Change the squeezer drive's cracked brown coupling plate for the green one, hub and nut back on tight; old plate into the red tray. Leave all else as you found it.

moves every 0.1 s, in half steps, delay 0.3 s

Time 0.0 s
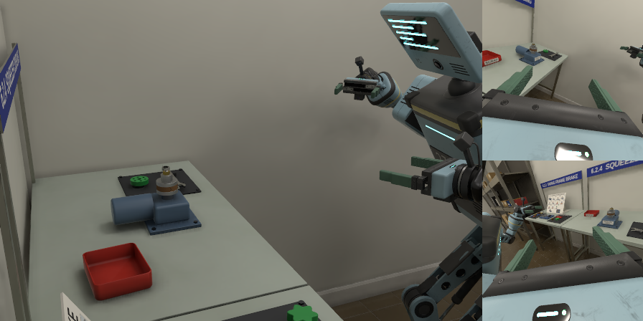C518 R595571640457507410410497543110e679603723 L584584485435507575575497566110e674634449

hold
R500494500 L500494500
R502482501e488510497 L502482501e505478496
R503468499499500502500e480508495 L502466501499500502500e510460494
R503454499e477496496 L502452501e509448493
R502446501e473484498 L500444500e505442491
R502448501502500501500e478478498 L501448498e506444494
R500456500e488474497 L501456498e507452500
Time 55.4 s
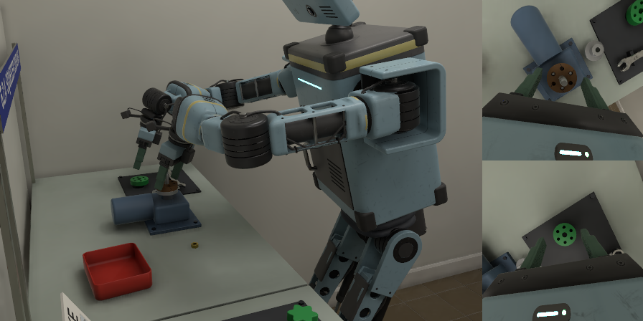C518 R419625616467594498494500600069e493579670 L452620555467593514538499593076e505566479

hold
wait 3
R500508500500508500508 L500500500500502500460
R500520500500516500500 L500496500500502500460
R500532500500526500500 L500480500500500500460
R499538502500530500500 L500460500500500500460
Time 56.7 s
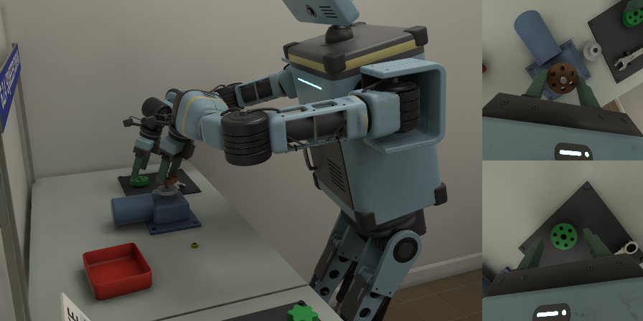C518 R419633616467594505516500599077e492583666 L452614555467593514538500592055e505564478

L484486433500490500500e514486457
L479500409500488500500
L475504397500486500500
L474516394500482500500
L476526400500480500500
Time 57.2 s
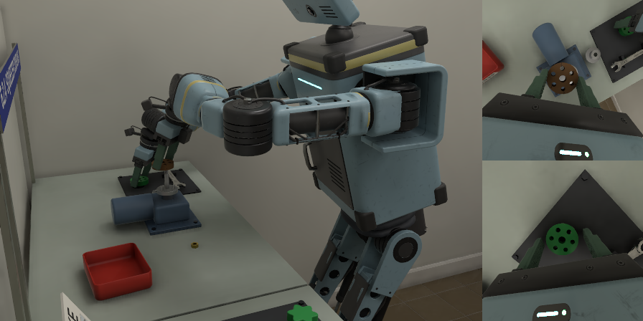C518 R419640616468594507522500597077e492586665 L450604547466593512534500594055e506558473

L476536400500480500500
L477544401500478500500
L476548402500478500500
L478548403500478500500
L478546403500478500500
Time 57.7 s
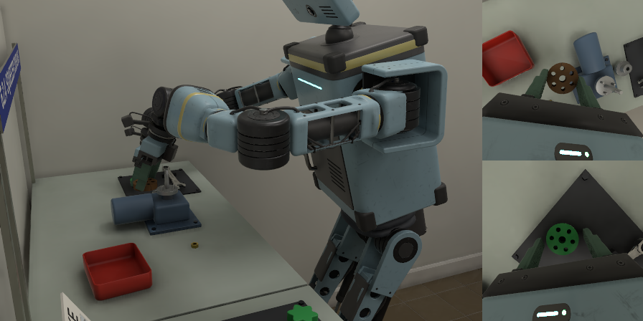C518 R419640616468594507522500598077e492586665 L443609520465593507519500598055e513561458

L479546406500478500500
L478544408499478502500
L479542413499480502500
L484532433500486500500
L490522454500490500500
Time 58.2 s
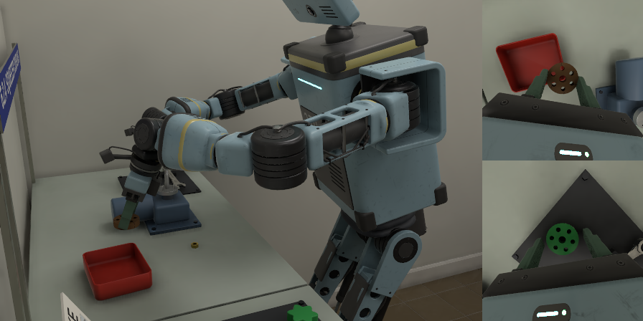C518 R419640616468594507522500598077e492586665 L436621494464593500498499600055e519567450

L495510476
L500502493
hold
hold
hold
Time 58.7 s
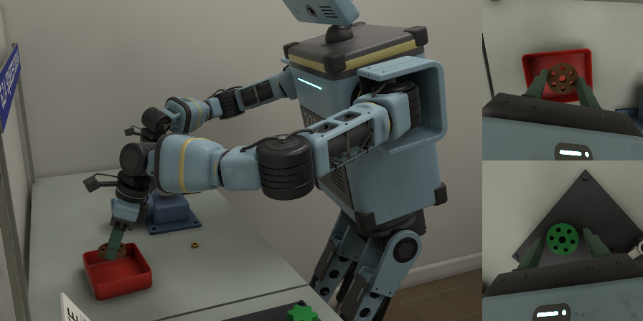C518 R419640616468594507522500597077e492586665 L433629478464593495486499599055e522570448

R500500500500500500460 L503516499e500500500
R500496500500500500460 L505532499500498500500
R501480498500500500460 L508542498
R503458495500498500460 L508544498
R507440483500492500490 L505538499
R516432470500482500490 L503530499
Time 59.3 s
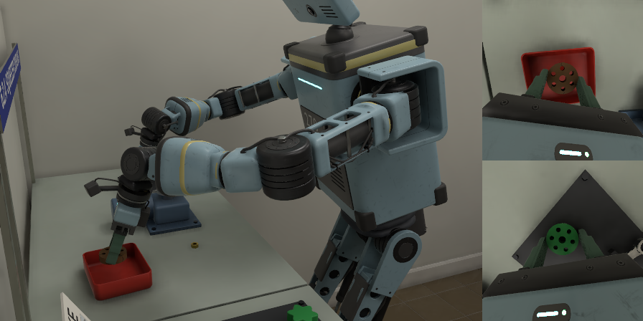C518 R419640616468594507522500597057e492586665 L433632478464593495485500599055e522570448

R526438452500474500490 L500524500
R533446440500468500500 L500518500
R535452433500464500500 L500512500
R534452434500464500500
R535452433500464500500
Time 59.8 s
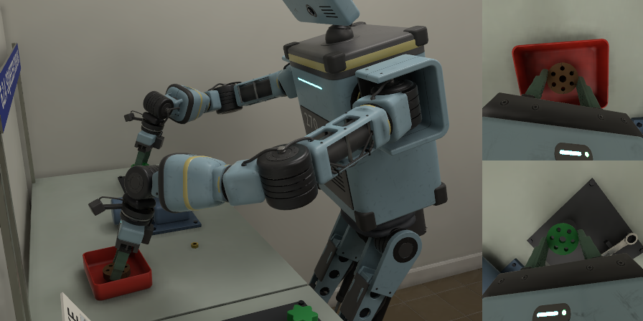C518 R422625610467594503511500599056e491581665 L434642477464593495485500599055e523575448

R535452433500462500500
R537452434500464500500
R538454432500464500500e480478472
R538458427500464500500
R542466420500464500500
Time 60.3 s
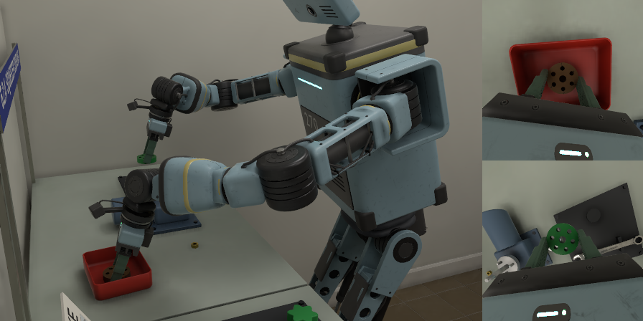C518 R431612592467594493477500597056e487577660 L434643477464593495485500599055e523575449

R549478413500466500500
R551490409500466500500
R548498415498470499500
R540504428498476499500
R525516454500486500500
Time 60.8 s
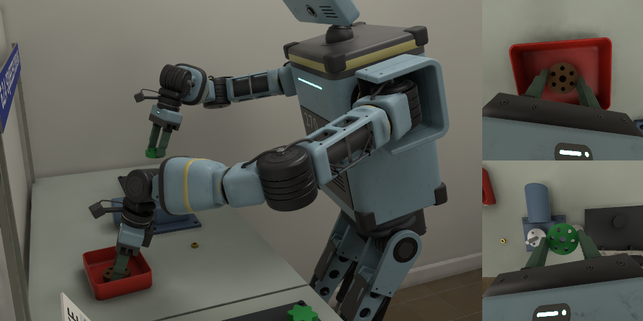C518 R442602571472594483447499585056e481574650 L434643477464593495485500599055e523575449

R510524478500494500500
R502518492
hold
hold
hold
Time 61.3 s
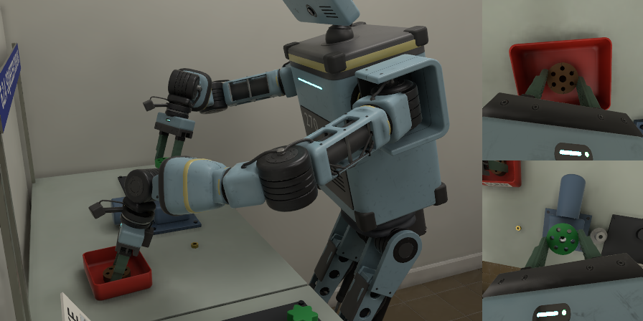C518 R450605555476594478432500573056e479576639 L434643477464593495485500599055e523575449

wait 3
R500502500
R502504501500498500500
R502506501
R500508500
R498510499
R500512500
R500512500
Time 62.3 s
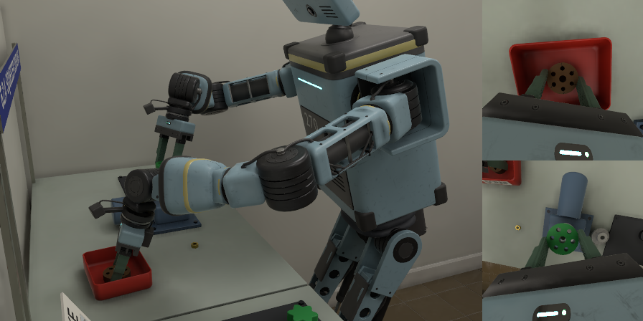C518 R450607555476594477431500573056e479576639 L434643477464593495485500599055e523575449

R499512502
R499512502
R500512500
R501512498
R500512500
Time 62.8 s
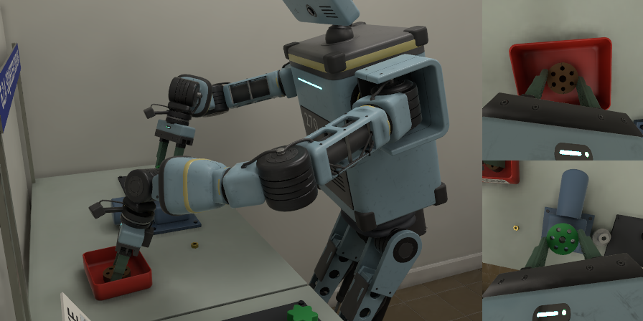C518 R450610555476594477431500573056e479578640 L434643477464593495485500599055e523575449

R500510500
R498510499
R498512499
R500512500
R502510501
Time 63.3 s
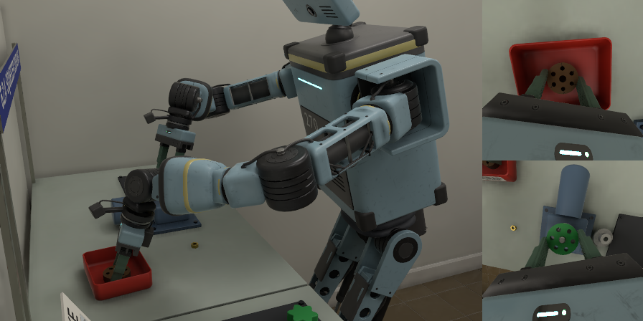C518 R450613555476594477431500573056e480579640 L434643477464593495485500599055e523575449

R500512500
R500512500
R500512500
R500510500
R500512500
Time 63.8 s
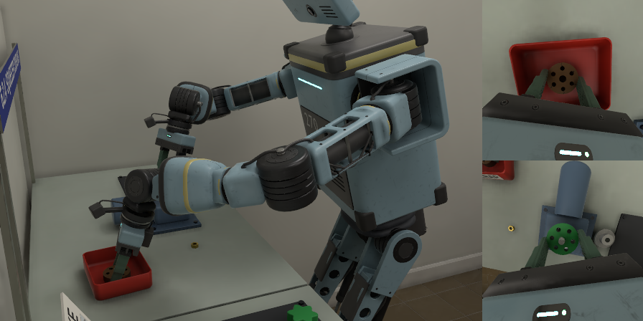C518 R450616555476594477431500573056e480581640 L434643477464593495485500599055e523575449

R500512500
R500512500
R500510500
R501512498
R501508498
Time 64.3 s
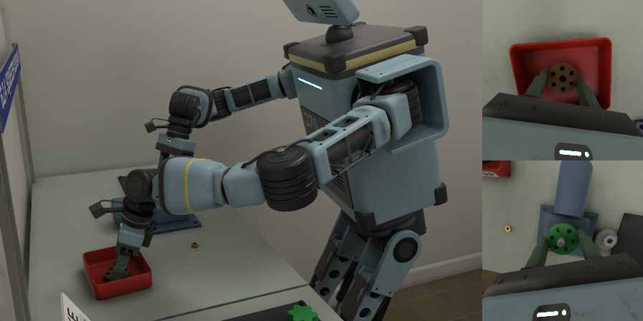C518 R450619555476594477431500573056e481582641 L434643477464593495485500599055e523575449

R500504500
hold
hold
R500500500
hold
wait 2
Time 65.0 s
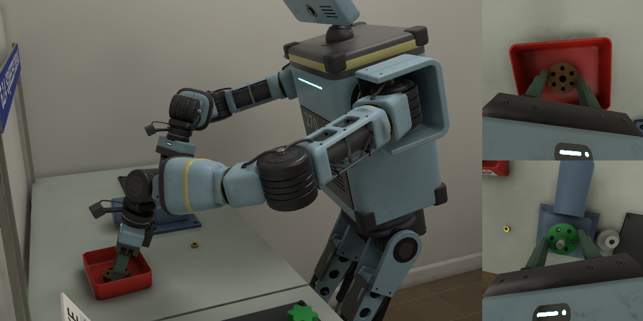C518 R450621555476594477431500573056e481583641 L434643477464593495485500599055e523575449

R500500500500500500518 L500500500500500500513
hold
L500500500
hold
R500494500 L500492500
R500478500 L500474500
R500462500 L500452500
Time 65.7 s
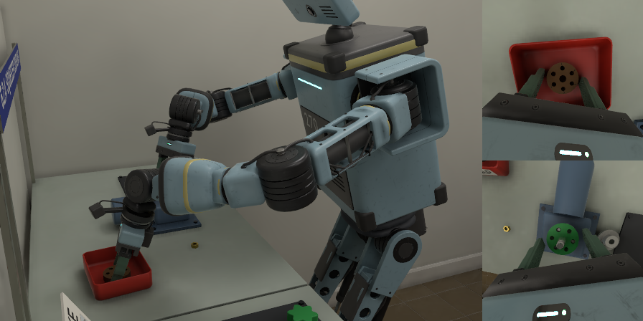C518 R450621555476594477431500573074e481583641 L434643477465593495485500599068e523575449

R500452500 L503434502501498498500
R500448500 L509432508502496497500
R500446504 L521448519501490494500
R494452515500504500500 L535472532503482490500
R483470536500508500500 L547492546507476488500
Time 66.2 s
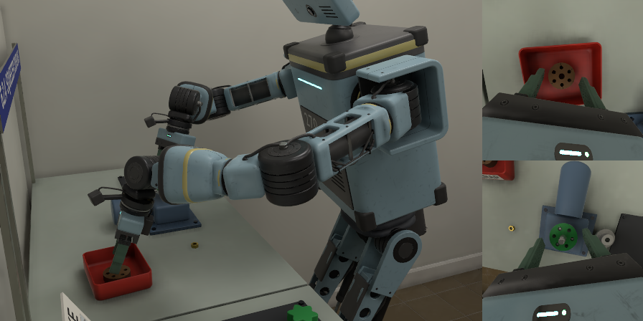C518 R450614555476594477431500573074e480580640 L435634477465593495484499599068e523571447

R473486558501512498500 L556506554508472486500
R465498579501518498500 L563510558506472485500
R462512584500520500500 L561510557506472485500
R465538579500522500500 L562510560509470485500
R471560564501520498500 L560510559509470485500
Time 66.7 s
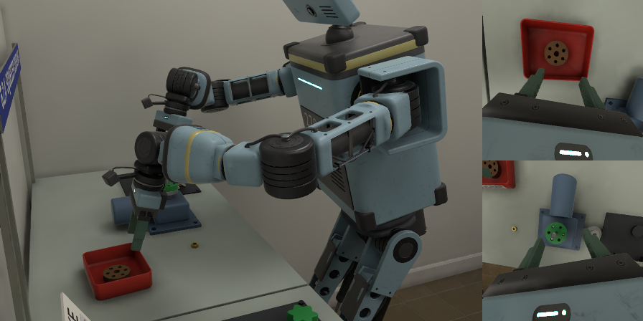C518 R447604562475594479435500576074e480575645 L445627487474596494467497594068e523569446

R481578544501518498500 L561510557507470483500e492508514
R487578525500516500500 L560508556507470483500e492508514
R494562515502512501500 L558508555509472485500e493512512
R498540508 L552508549508476486500
R498518503500502500500 L539506537505482491500
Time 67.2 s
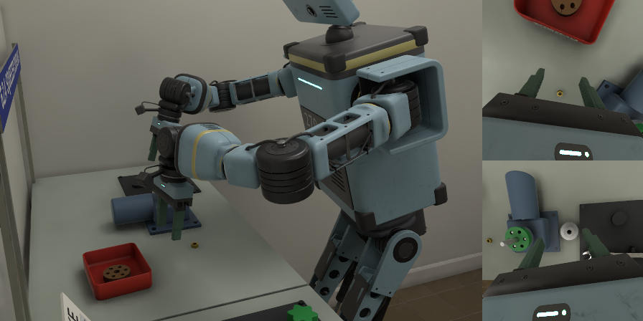C518 R439615581473595484450501587074e486579658 L462629502489599495443497582068e521572449

L523502523503488495500
R500500500 L510502511
hold
hold
hold
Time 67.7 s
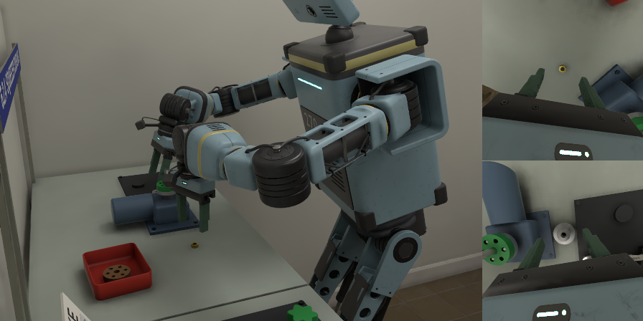C518 R438625583471595486456500590074e488583659 L474631513499600500427500569068e520575451

hold
R500520500500500500476 L499522502501500498464
R499540497 L499542502
R499552497 L500552500
R498548499 L498548499499502502500
R500542500 L500542500
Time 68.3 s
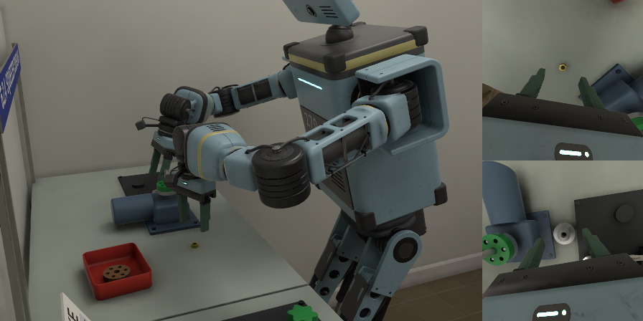C518 R439626583471595486456500590067e488583659 L474632514500600500427500569058e520576452

R502534501 L500532500500500500500
R500518500 L500518500
L500506500
hold
hold
